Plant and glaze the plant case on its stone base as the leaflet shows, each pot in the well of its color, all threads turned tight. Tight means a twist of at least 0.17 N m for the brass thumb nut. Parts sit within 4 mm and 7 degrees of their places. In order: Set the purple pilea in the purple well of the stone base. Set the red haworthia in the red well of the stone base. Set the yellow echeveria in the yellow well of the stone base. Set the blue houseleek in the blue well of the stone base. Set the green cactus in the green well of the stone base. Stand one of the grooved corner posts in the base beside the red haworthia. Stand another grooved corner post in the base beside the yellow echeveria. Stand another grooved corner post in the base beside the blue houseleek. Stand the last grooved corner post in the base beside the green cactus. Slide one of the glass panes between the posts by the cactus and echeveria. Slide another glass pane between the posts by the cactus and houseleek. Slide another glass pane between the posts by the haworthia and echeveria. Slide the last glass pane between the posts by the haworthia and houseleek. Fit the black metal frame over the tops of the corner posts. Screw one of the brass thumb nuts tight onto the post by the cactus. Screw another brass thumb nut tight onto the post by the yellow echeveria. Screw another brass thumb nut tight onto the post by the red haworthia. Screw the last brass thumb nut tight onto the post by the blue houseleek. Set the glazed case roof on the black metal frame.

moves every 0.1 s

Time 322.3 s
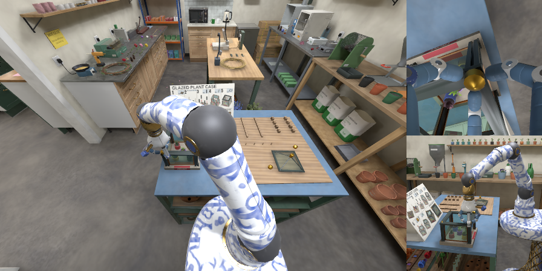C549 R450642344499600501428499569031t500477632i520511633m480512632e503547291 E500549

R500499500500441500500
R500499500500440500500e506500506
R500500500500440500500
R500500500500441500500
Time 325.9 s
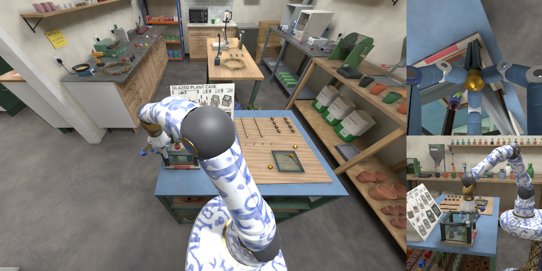C549 R450642344499600500453499588019t500483632i515508632m485509632e503547290 E500549

R501499500500559500500m510492492
R501499500500558500500
R501499500500559500500
R501499500499559500500e489503490
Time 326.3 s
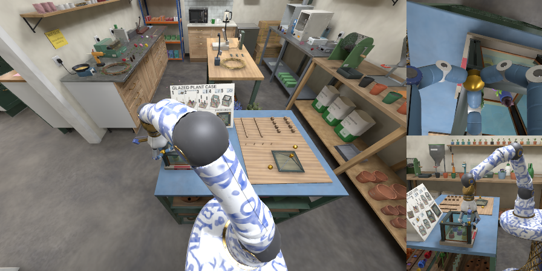C549 R450642344499600500538500592019t500482632i515508632m485509632e500547287 E500549

R501499500499559500500
R500499499500559499500
R500499500500560499500
R500499500500559500500
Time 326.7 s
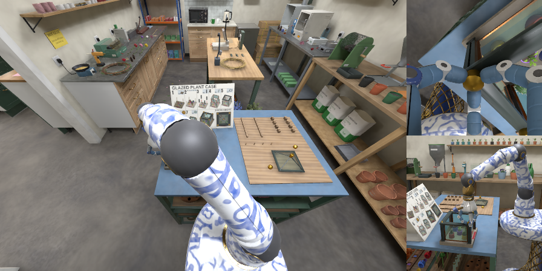C549 R450642344499600500596501529019t500482632i515508631m485508632e495548283 E500549

R500499500500559500500
R500499500500559500500
R500499500500556500500
R500499500500535500500
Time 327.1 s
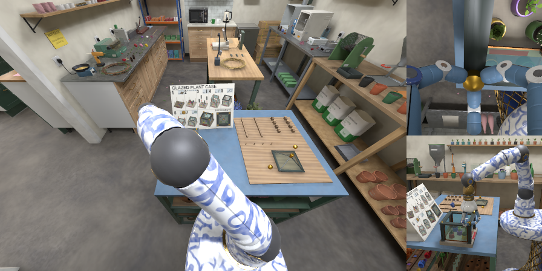C549 R450642344499600500590501456019t500482632i515508631m485509632e491550280 E500549

R500499500500513499500
hold
hold
R500499500500497501500t500506497i492496495m508493494
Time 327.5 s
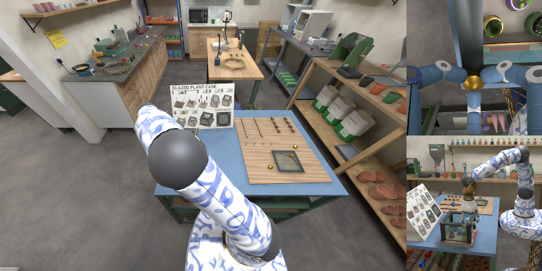C549 R450642344500600500584501446019t500482632i515508632m485509632e490550279 E500549

R500499500500491501500t500502499i497499498m503498498
R500499500500472500500t500499500i501500500m500501500
R500499500500452500500t500499500m499501500
R500499500500443500500t500498500i502500500m499501500
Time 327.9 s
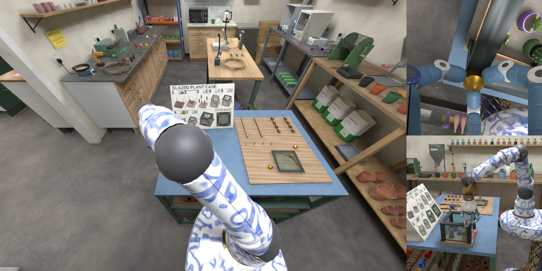C549 R450642344499600500600501494023t500481632i516509632m483509633e493549281 E500549

R501499500500441500500t500497500i502501500m498501500
R501499500500440501500t500496500i503502500m497502500
R500499500500440501500
R500500500500441500500t500499500i502501500e507498506
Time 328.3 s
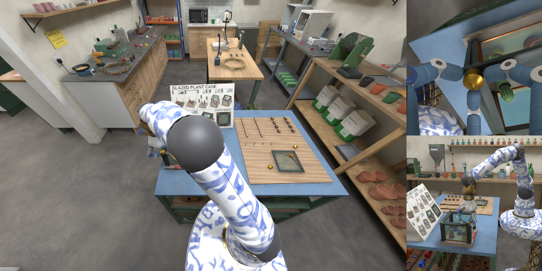C549 R450642344499600500575500566029t500477632i519511632m481510633e497548285 E500549

R500500500500441500500m499501500
R500500499500440501500
R501499500500441501500
R500499500500441500500
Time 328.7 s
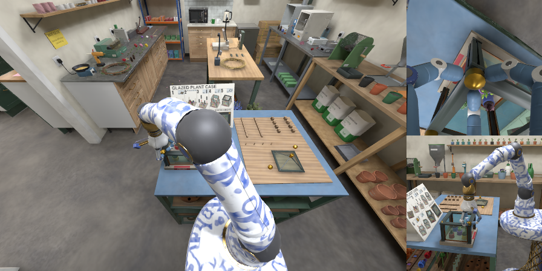C549 R450642344499600500485500599030t500477632i520511632m480511633e501547288 E500549

R500500500500441500500
R500500500500441500500t500499500
R500500500500440500500
R500499500500441500500
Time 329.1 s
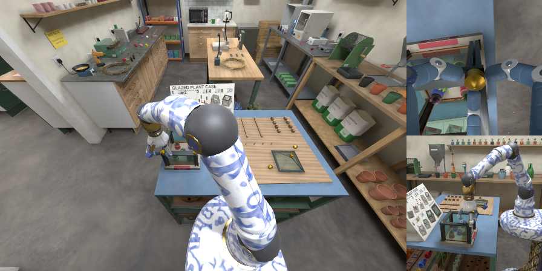C549 R450642344499600500414499551031t500476632i520511632m480511633e504547292 E500549

R500500501500441500500e506500506
R500500500500441500500
R500500500500441500500
R501499500500441500500
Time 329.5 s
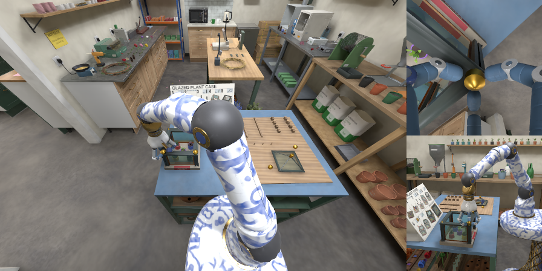C549 R450642344499600500406500466031t500476632i520511632m480511633e507547295 E500549

R501499500500441500500
R500500500500440500500
R500500500500441500500
R500500500500441500500
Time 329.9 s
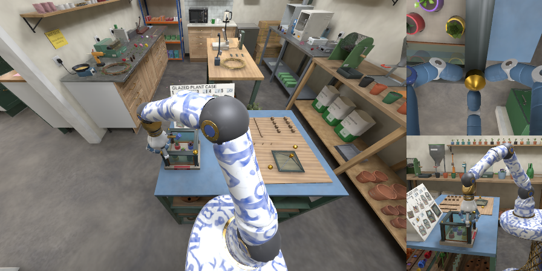C549 R450642344499600500467500406031t500476632i520511632m480511633e511547299 E500549

R500500500500441500500e506502506
R500500500500441500500
R500499500500444500500
R501499500500465500500
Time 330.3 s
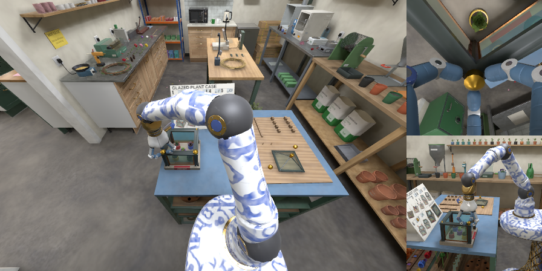C549 R450642344499600500541500409031t500476632i520511632m480511633e513548302 E500549

R500500500500488500500
hold
hold
R501499500500502501500t500503500i498499500m503499500
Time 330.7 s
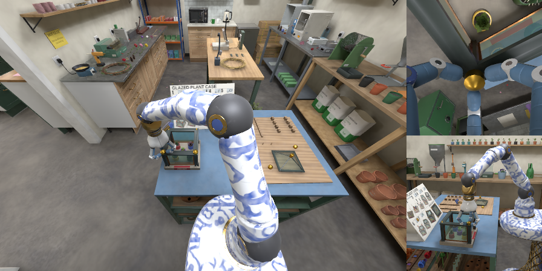C549 R450642344499600500550500414031t500476632i520511632m480511633e514548303 E500549

R501499500500503500500t500505500i496498500m505498500
R500500499500504500500t500505500
R500500499500508500500t500504500i496498500m504497500
R500500500500527500500t500501500i496498500m499500499
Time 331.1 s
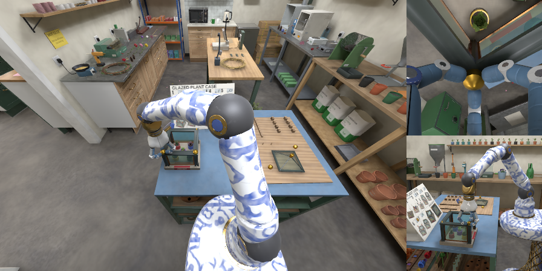C549 R450642344499600500544501410023t500481633i516509632m483510633e514548302 E500549

R500500500500548500500t500503498i495497497m506496496
R500500500500558500500t500508494i489494492m513492491
R500499500500559500500t500512492i484491487m518489486
R500499500500559500500i484492488m516489487
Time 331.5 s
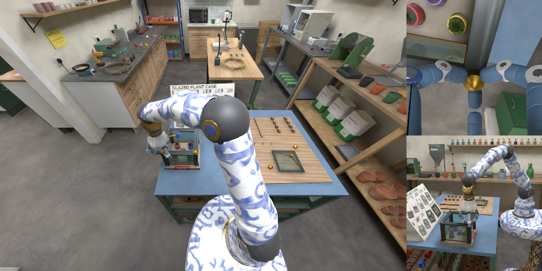C549 R450642344499600500458500409019t500482631i515507631m485510632e511547299 E500549

R501498501500559500500t500510493m516489488
R501498501500559500500i484493489
R501498501500559500500
R501498501500560500500i484493488m515489488
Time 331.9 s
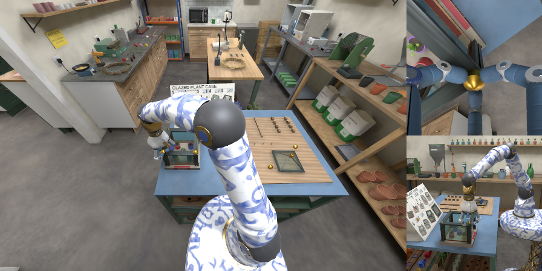C549 R450642344499600500403499475019t500483631i515507632m485510632e508547296 E500549

R501498501500560500500e490499490
R501498501499559500500
R501498501499559500500
R501498501500559500500
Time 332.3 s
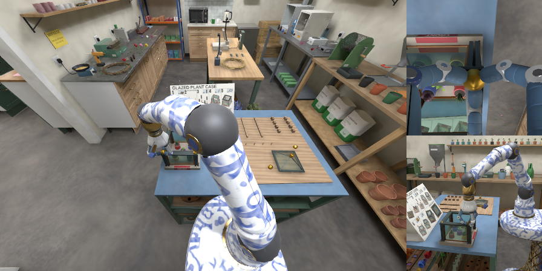C549 R450642344499600500420499559019t500482632i515507632m485510632e504547292 E500549

R501498501500559499500
R501499501500559500500
R501499500500560500500
R502498500499560500500i483495488m515489488
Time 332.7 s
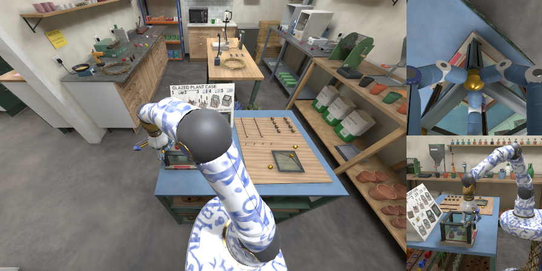C549 R450642344499600500495500600019t500482631i515507631m485510632e501547289 E500549

R502498500499559500500
R502499500500559500500e490502490
R501499500500560500500
R501499500500560500500
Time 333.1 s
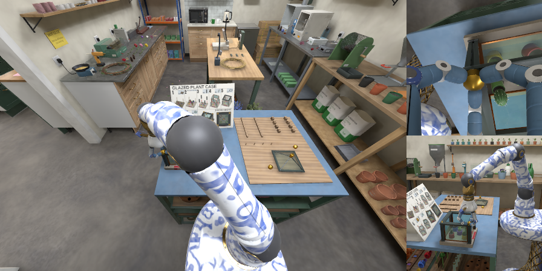C549 R450642344499600500574501567019t500482632i515507631m485510632e497548285 E500549

R501499500500559500500
R501499500500559499500t500507495i487498492m510490492
R501499501500560499500t500508495i486498491m510488491
R501499501500560500500t500510494i483498489m511487490
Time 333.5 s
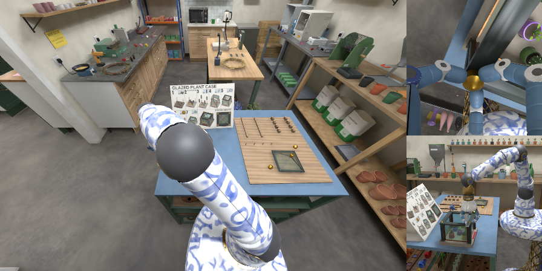C549 R450642345499600500599501486019t500482632i516505631m486512632e493549282 E500549

R500500499500482500500m512486489
Rt500510493i482501489m511483488
Rt500511493i484499490m512486489
Ri487496491
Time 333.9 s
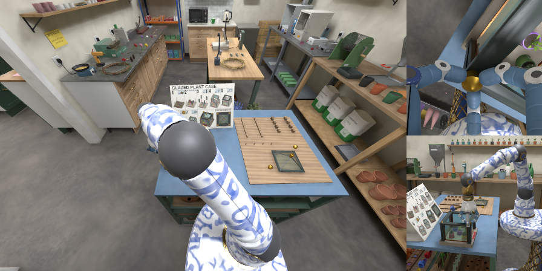C549 R450642345500600500599500512019t500481632i512508631m483509632e494549283 E500549

hold
R500499498500502500500t500512492m516487487
R500499497500510500500
R500498496500516500500
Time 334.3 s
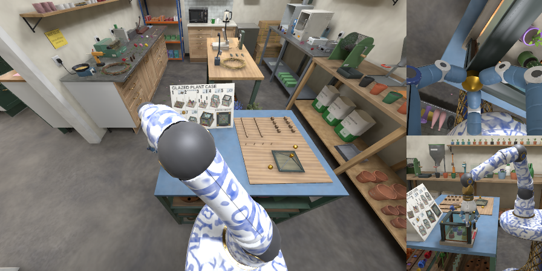C549 R450642345500600500600500505019t500481632i513508631m484509632e494549282 E500549

R500497496500518500500
R499497496500519500500
R499497496500519500500i484497490m513486488
R499497496500517500500
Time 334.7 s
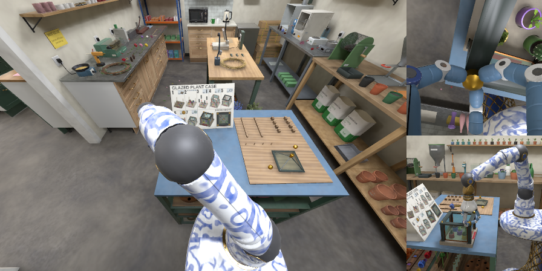C549 R450642344499600500598501478019t500482632i516505631m487511632e493549281 E500549

R499497497500513500500
R499497497500509500500i482500490m511483488
R499497497500507500500
R499497497500506500500
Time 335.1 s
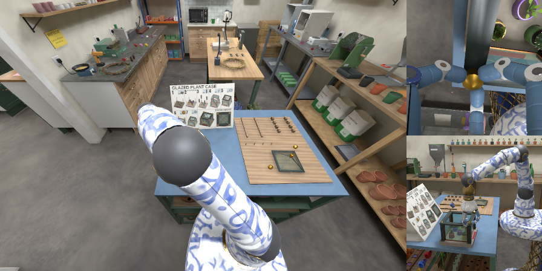C549 R450642344500600500593500463019t500481632i517504631m488511632e492549280 E500549

R499497497500506500500t500512491i481502489m509482487
R499497498500507500500
R500499499500499500500
Ri483499490m508481488
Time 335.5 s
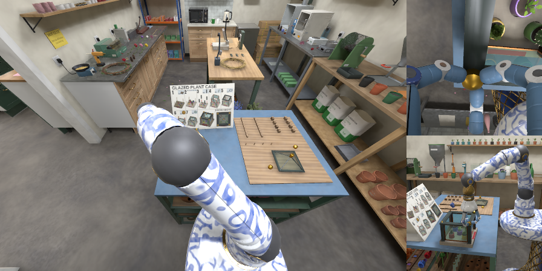C549 R450642344500600500592500460019t500481632i514508631m487511632e492550280 E500549

R500499499
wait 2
Rt500511492i488496492m507484490
R499498499t500505497i494499497m504494496
R499497499t500499500i500500501m500500501
Rt500499500i501501500m499501500
Rt500498500i501501500m498500500
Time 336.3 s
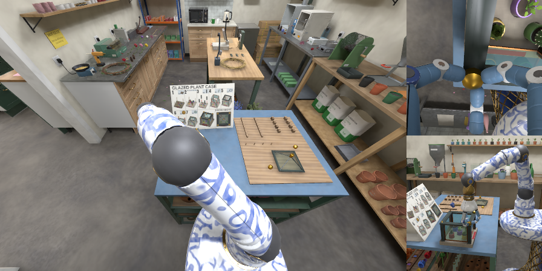C549 R450641344500600500592500460022t500479633i515510632m487512633e492549280 E500549

R500497500t500498499i501501499m497500499
R501490500t500496500i503502499m495502500
R504482500500499500500t500495500i507503500m492503500
R513478501500496500500t500497500m493502500
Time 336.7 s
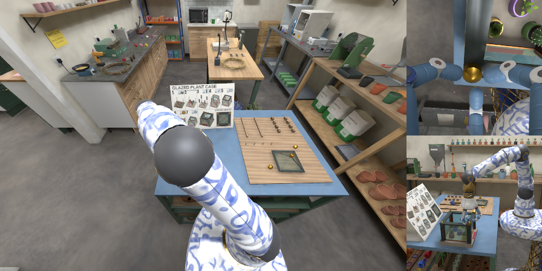C549 R451637344500600500592500461030t500475633i518512631m482513632e494548280 E500549

R523479504500493500500i504501501
R537486506500490500500m498499500
R547493508500487500500
R552500509500486500500
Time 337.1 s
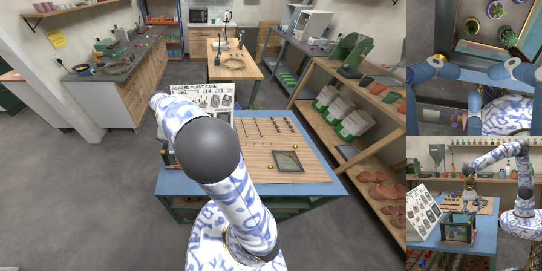C549 R465631347499600501597501474036t500474632i522513632m478513632e504542279 E500549

R553504509500485500500
R553506509499485499500
R553507509500484499500
R552508509500483500500
